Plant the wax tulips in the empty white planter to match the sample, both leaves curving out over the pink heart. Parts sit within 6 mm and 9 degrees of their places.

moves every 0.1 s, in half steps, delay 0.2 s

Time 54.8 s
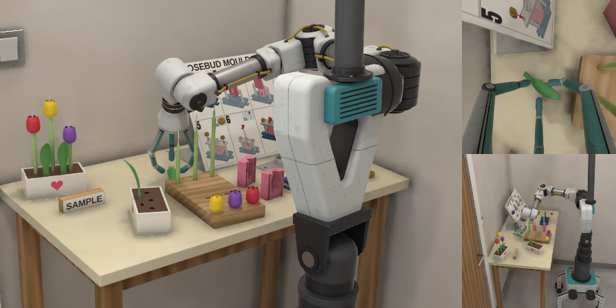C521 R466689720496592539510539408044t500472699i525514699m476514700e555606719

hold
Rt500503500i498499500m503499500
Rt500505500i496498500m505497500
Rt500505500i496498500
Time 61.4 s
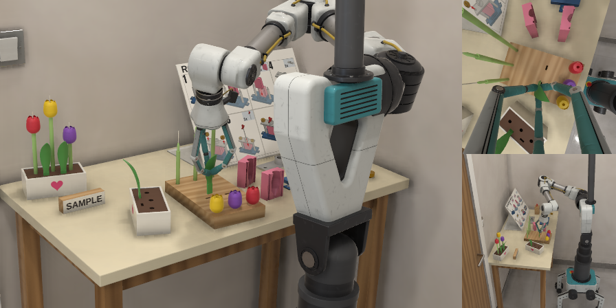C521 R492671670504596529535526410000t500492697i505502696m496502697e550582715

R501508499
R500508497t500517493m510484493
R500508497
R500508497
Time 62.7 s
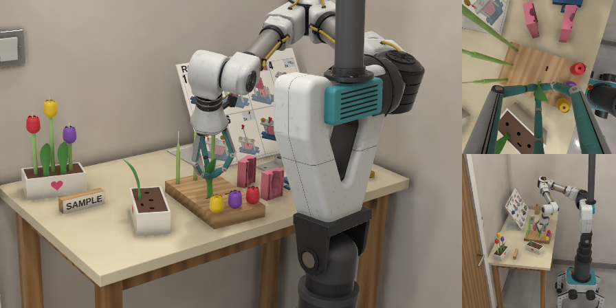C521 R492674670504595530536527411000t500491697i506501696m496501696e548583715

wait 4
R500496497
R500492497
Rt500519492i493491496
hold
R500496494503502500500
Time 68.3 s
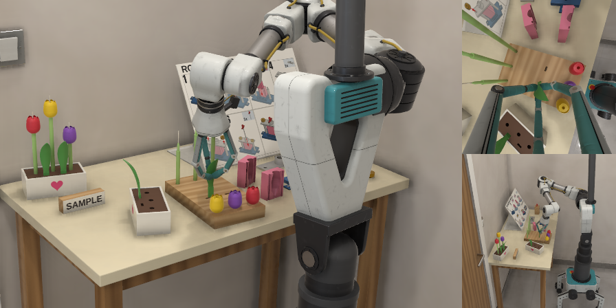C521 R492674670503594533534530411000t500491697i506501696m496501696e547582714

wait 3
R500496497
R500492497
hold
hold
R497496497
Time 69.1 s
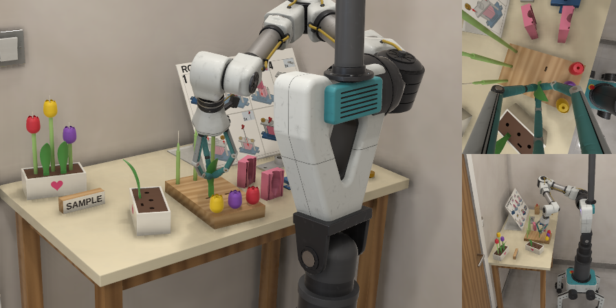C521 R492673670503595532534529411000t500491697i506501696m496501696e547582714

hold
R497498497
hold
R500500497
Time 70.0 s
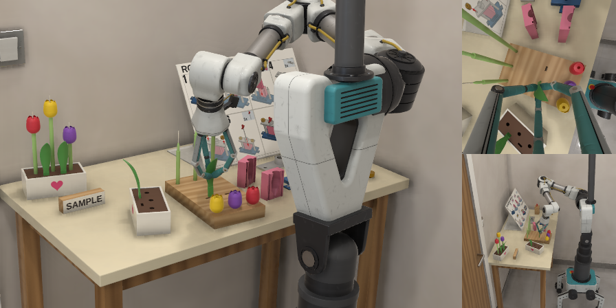C521 R492674670503595532534529411000t500491697i506501696m496501696e547582714

R500508497
hold
hold
R501502499
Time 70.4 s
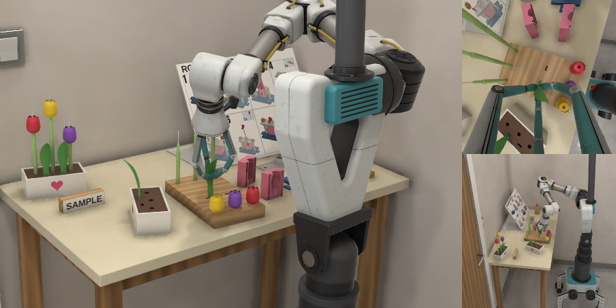C521 R492674670503594533534530411000t500491697i506500696m496501696e547582714

R501498499
hold
hold
hold
hold
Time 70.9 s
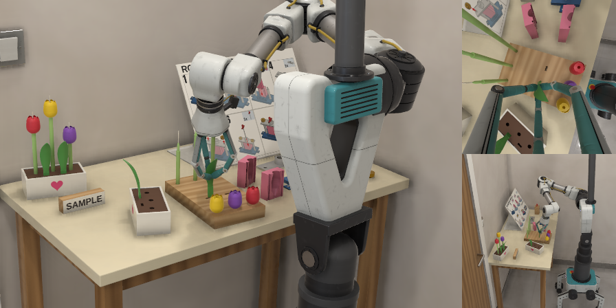C521 R492674670503595533534530411000t500491697i506501696m496501696e547582714

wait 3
R499494499
R499492499
hold
hold
R500496497493502504500
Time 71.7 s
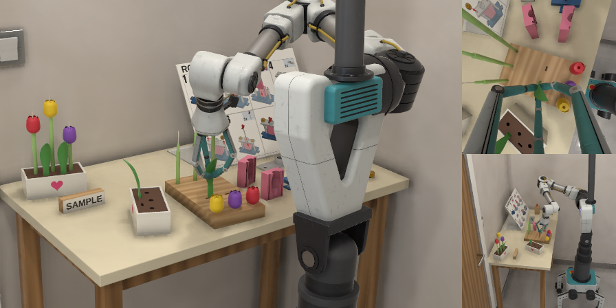C521 R492673670503595532534529411000t500491697i506501696m496501696e547582714

R499496496486504509500
R499498496486506509500
R500500497
hold
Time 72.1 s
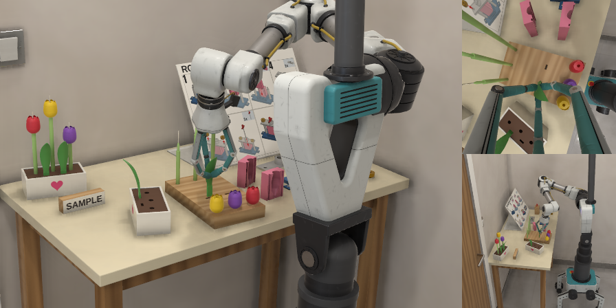C521 R492673670501596528532526409000t500491697i506501696m496501696e550582715

R499502496
R500504497
R500506497
R500506497
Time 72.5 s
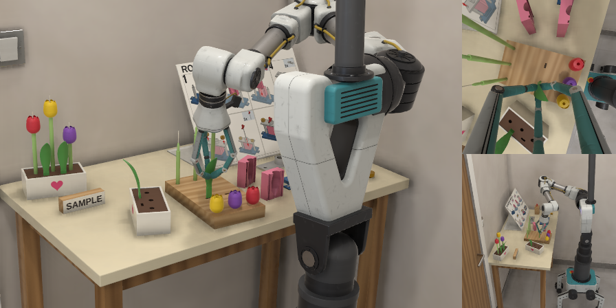C521 R492673669500597526531524408000t500491697i506501696m496501696e552583716

R500508497
hold
hold
hold
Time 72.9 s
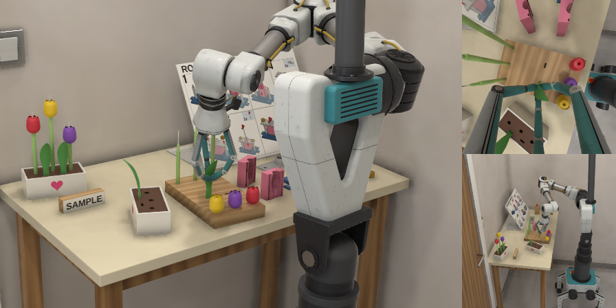C521 R492675669500597526531524408000t500491697i506501696m496501696e552584716

hold
R500512497
R500524497
R500522497
hold
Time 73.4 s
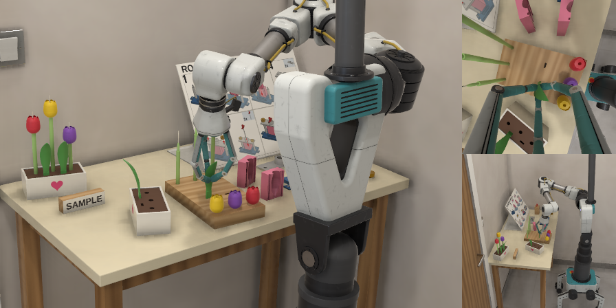C521 R492676669500597526531524408000t500491697i506501696m496501696e552585717

R500502497
hold
hold
R501502499t500510496i497495499m504493498
Rt500501500i500500501m500500501
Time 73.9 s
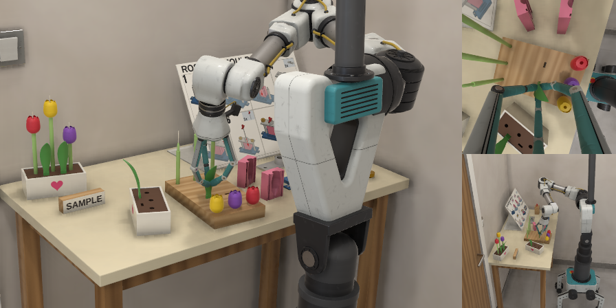C521 R491678669500597526531525408000t500491697i506501696m496501696e551587717

Rt500499500i501500500m499500500
R501502499500502500500t500499500i501501500m498500500
Rt500498500i502501499m498500499
R500498497t500498500i503501500m497501500
R500498497500502500500t500491501i508505501m490506501
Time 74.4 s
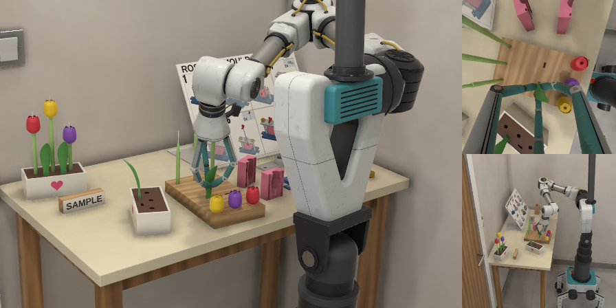C521 R492679669500597526530524408004t500489697i508502697m494502697e551587717

Ri508506502m490507502
R500498497500502500500t500495501i507506502m492506502
R497494494t500498501
R489474480500498500500i502503501m498502501
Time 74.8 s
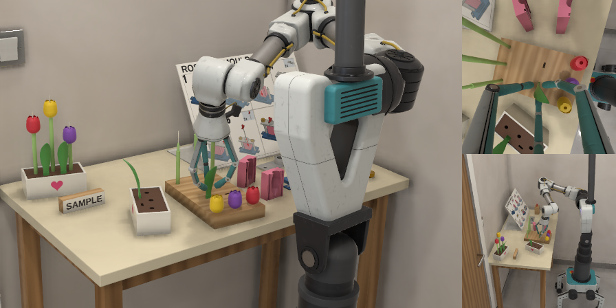C521 R492679669500597525529524408024t500480698i516507698m484508698e551587717

R479450465
R473434456503506500500
R474436458506518500500
R483454475511538503500
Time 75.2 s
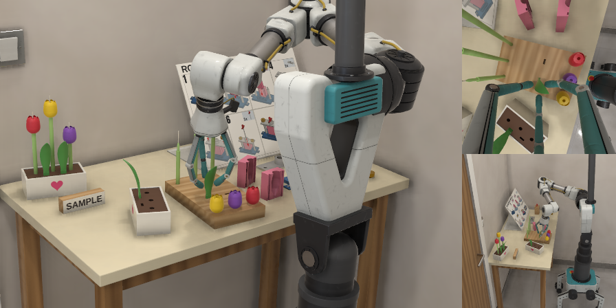C521 R490674666500597525530524408029t500479699i518511699m482510699e549585716

R491476492516554501500e455466469
R499490504520568503500
R500496511521574501500
R500496511521572498500
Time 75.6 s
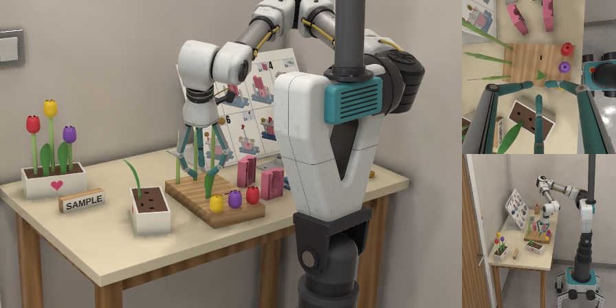C521 R487667663506595531508531405029t500479699i518511699m482511699e540578710

R500496511520566497500
R500498508517552497500
R499498507513540498500
hold
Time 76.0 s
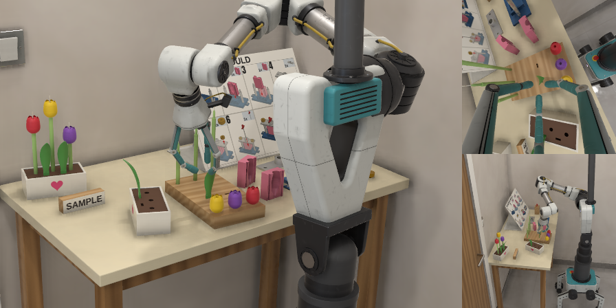C521 R488666666521591537470542415029t500479699i518511699m482511699e533575705

R500498500503510500500
hold
hold
R500498497
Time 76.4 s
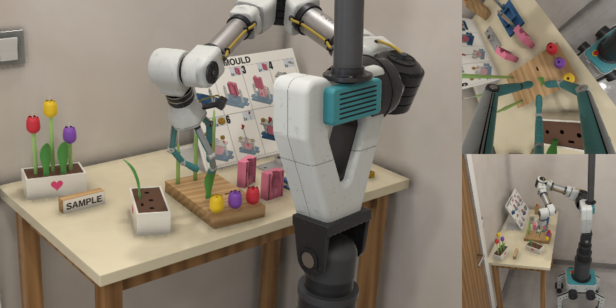C521 R489666667526589538459546421029t500479699i518511699m482511699e530575703

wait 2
R504518504501504501500
R510538510503508500500
R514550517503508500500
R513546515
R509530511501502501500
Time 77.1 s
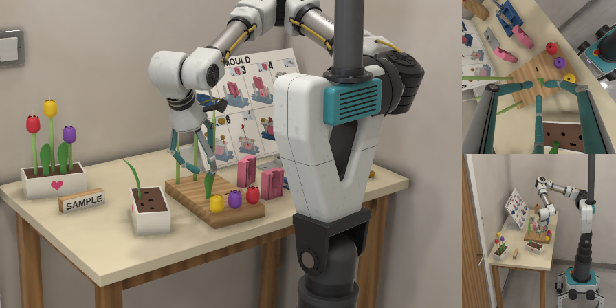C521 R489669668527589538457546422029t500479699i518511699m482511699e530576703

hold
R501504499
hold
hold
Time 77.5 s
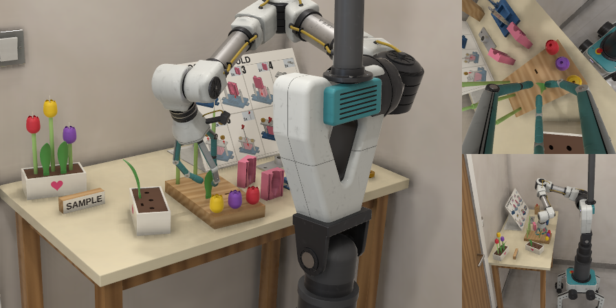C521 R491675670527588538455546424029t500479699i518511699m482511699e531580705

hold
Rt500504500i496498500m504498500
hold
Rt500504500i496498500m504497500
Rt500504500i496498500m504497500
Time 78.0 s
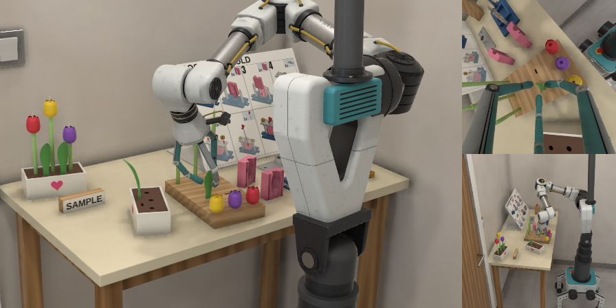C521 R491675670527588538455546424028t500480699i518510699m482510700e531580705

Rt500504500i496498500m504498500
Rt500504500i496498500m505498500
Rt500504500i496497500m504498500
Rt500504500i496497500m504497500
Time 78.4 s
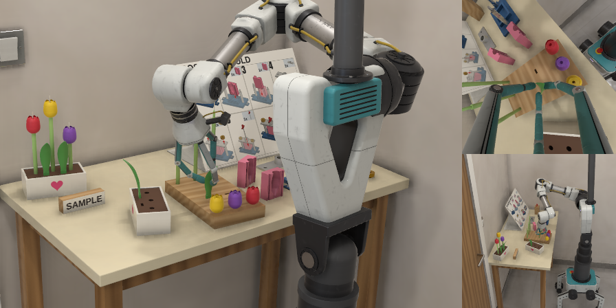C521 R491675670527588538455546424015t500486699i512507699m488507699e531580705

Rt500504500i500499500m505497500
Rt500504501i501501500m505498500
Rt500504500m506498499
Rt500505500
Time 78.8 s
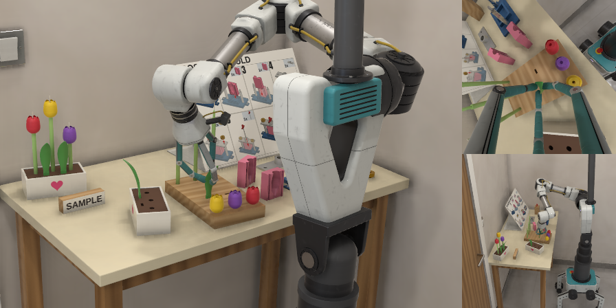C521 R491675670527588538455546424007t500491699i510505700m492504700e531580705

Rt500504498i493496497m507497497
Rt500511495i483490493m516491492
R500488497t500518491i475486488m525486487
R500468497t500519492i474486488m527485486
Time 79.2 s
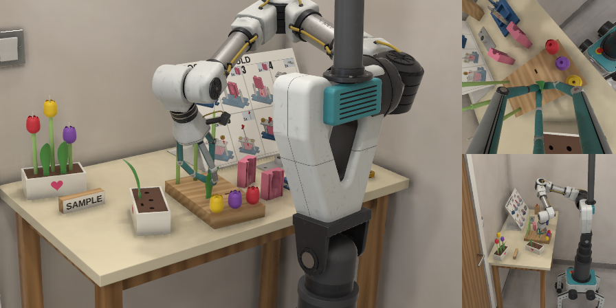C521 R491675670527588538455546424003t500495700i511506700m494503700e531580705

R500452497
R500446497i476485488e514464497
R501454496
hold
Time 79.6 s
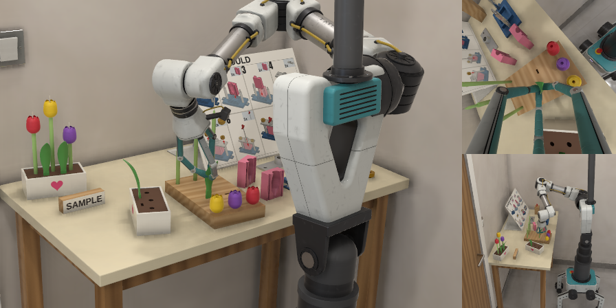C521 R491671670527589538455546424000t500497698i508505699m495502699e532578705

R500488497
Rt500517492i475487488
hold
hold
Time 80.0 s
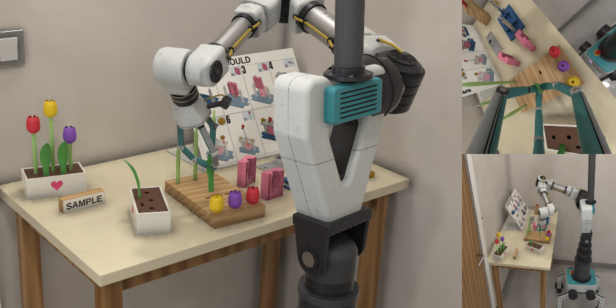C521 R491666670527589538455546424000t500497698i509504699m496502699e533574705

R490496493500512500500
R480494489503526500500
R467492482503542500500e467476468
R457490478504556501500e460468458
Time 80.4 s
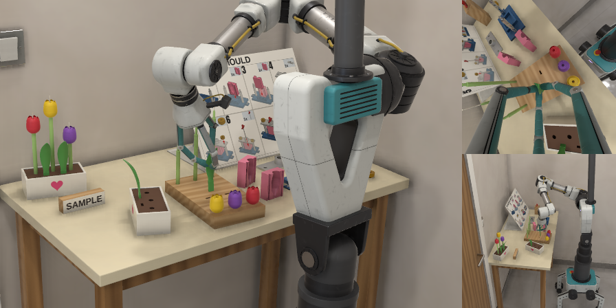C521 R491666670528589537454546424000t500497698i508504699m495502699e533574704

R449488475504568501500e454476455
R445488474504576501500
R442488474504580501500
R443488472506580500500
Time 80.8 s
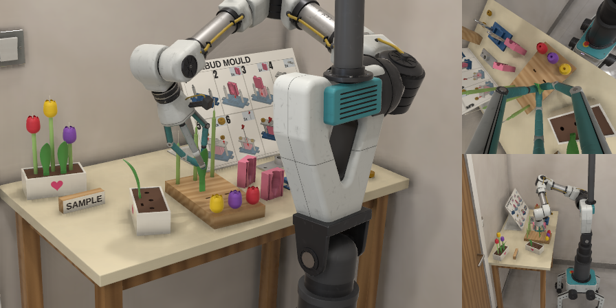C521 R485664666538588529434548442000t500497698i508504699m495502699e526570698

R443488472506580500500
R443488472506580500500e466508472
R445488474504582499500t500517493e473506476
R445488474504582499500
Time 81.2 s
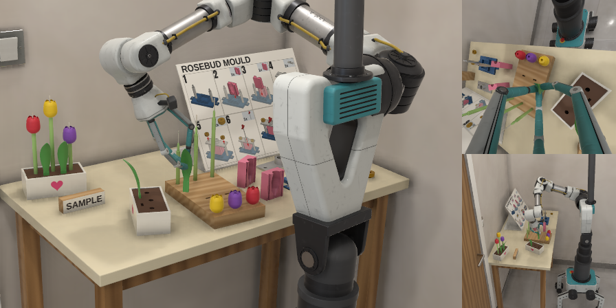C521 R476663661548587511415549481000t500497698i508504699m496502699e519571693

R446486475504580499500
R447486474503580497500e486520497
R450488473504580496500
R452488475501578496500
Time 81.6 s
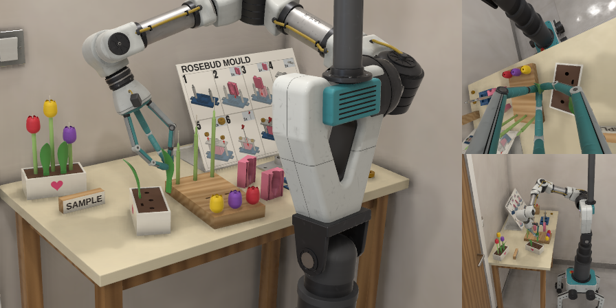C521 R466661655549587490417550524000t500497698i508504699m496502699e515572689

R457490478501570496500
R464492479500558497500
R476510485501540499500
R486526489501524499500e496512501
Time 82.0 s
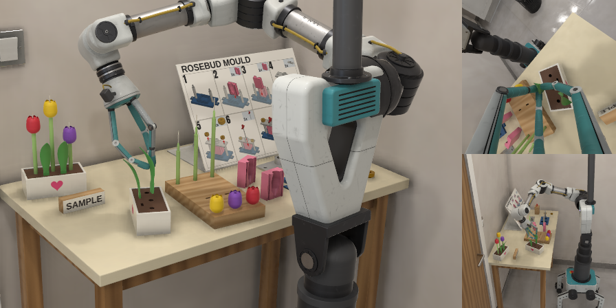C521 R457659650542586470438551559000t500497698i508504699m496502699e515574689

R494526494
R499516496
hold
R500500497
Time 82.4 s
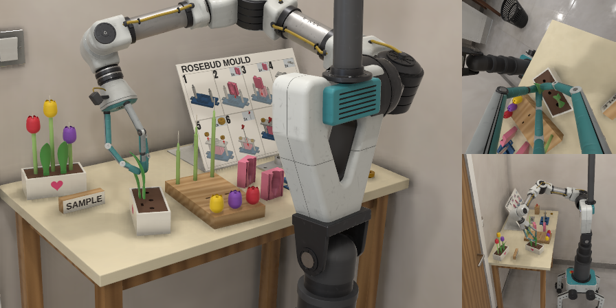C521 R454662648537585463451552570000t500497698i509504699m496502699e515575690

hold
hold
hold
R497502497501504499500
R494506497501506499500
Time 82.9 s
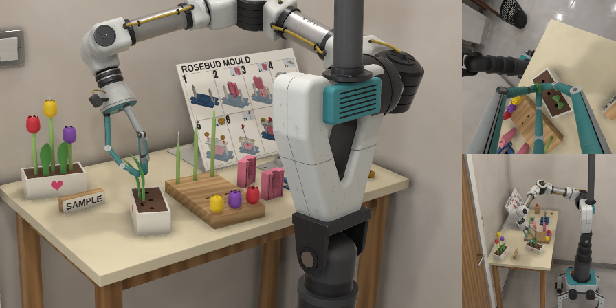C521 R454663648536585463451552570000t500497698i509504699m496502699e515576690

R494508497501506499500
hold
R499504499
R500506497
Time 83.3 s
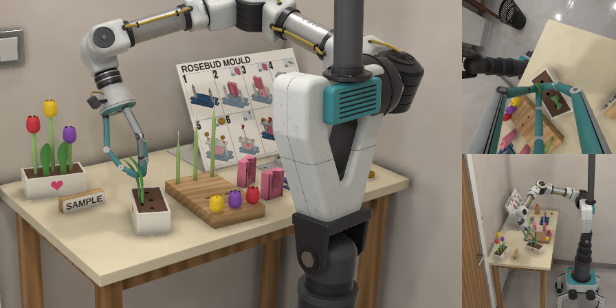C521 R453664648536585462453552572000t500497698i509504699m496502699e514576689

R500508497
R500508497
R500508497
R500508497
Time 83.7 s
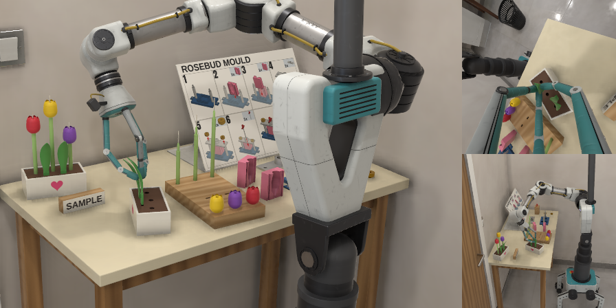C521 R453665648536585462453552572000t500497698i509504699m496502699e514577690

hold
hold
hold
R500512497
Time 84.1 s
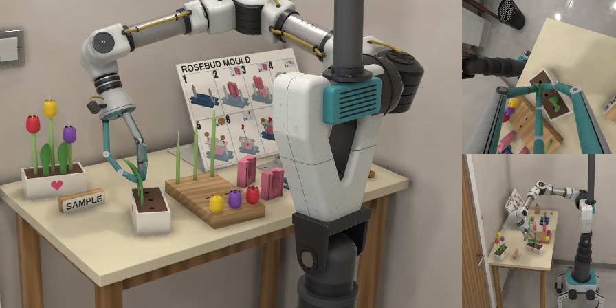C521 R453667648536585462453552572000t500497698i509504699m496502699e514578690

R500524497
R500524497
hold
hold
hold
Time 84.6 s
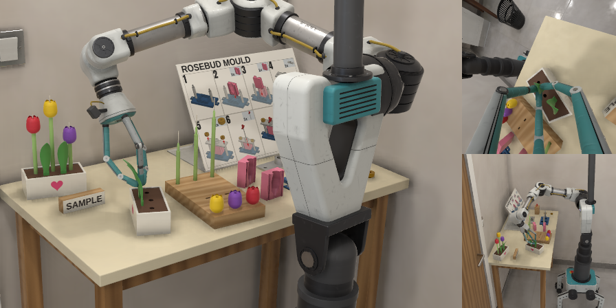C521 R453670648536585462453552572000t500497698i509504699m496502699e513580690

R500498497501502499500t500509497i487493495m513492494
Rt500499500i500500501m500500501
Ri501501500m499501500
Rt500499500i501501500
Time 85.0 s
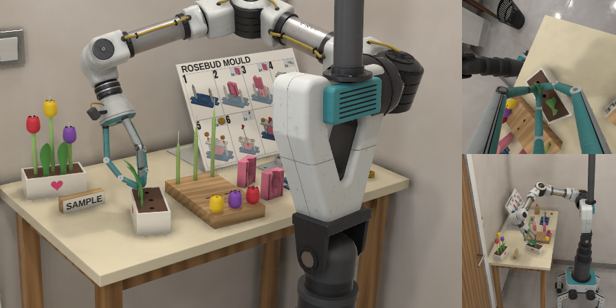C521 R453670648536585462453552572000t500497698i509504699m495502699e513580690

R501500496501502499500t500499499i501501499m499501499
Rt500498500i501501500m498501500
Rt500490501i507505500m491505500
Rt500484501i512508500m487508500
